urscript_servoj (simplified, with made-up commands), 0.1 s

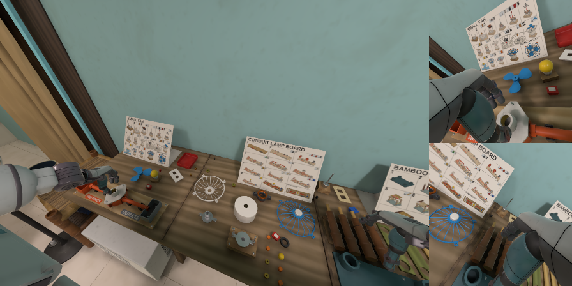R joints 31 90 -43 127 50 -50 53, 494 -430 991, -7 0 -100, 100 0 -7, 119, tips 21 -14 152, 30 130 154, 6 130 154. L joints 93 109 -116 115 37 -37 69, 383 695 925, 1 0 -100, -85 -53 -1, 51, tips 21 -23 153, 33 -93 154, 8 -94 154. Torso joints 558. Base. Camera 124 29 1553, 76 27 -60, 34 -94 0
right: servoj([0.5358, 1.5649, -0.7444, 2.2201, 0.8665, -0.8781, 0.9167])
right: rq_move(0)
right: set_thumb([0.021, -0.014, 0.152])
right: set_index([0.030, 0.130, 0.154])
right: set_middle([0.006, 0.130, 0.154])
left: servoj([1.6244, 1.8995, -2.0199, 2.0051, 0.6405, -0.6531, 1.1997])
left: rq_move(146)
left: set_thumb([0.021, -0.023, 0.153])
left: set_index([0.033, -0.093, 0.154])
left: set_middle([0.008, -0.094, 0.154])
set_torso([0.558])
set_base([0.000, 0.000, 0.0000])

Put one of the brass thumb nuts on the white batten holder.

right: servoj([0.5374, 1.5643, -0.7428, 2.2209, 0.8667, -0.8806, 0.9165])
right: set_middle([0.006, 0.130, 0.155])
left: servoj([1.6078, 1.9268, -1.9483, 2.0306, 0.7153, -0.6852, 1.1298])
left: rq_move(147)
left: set_thumb([0.022, -0.023, 0.153])
set_base([0.000, 0.000, -0.0001])
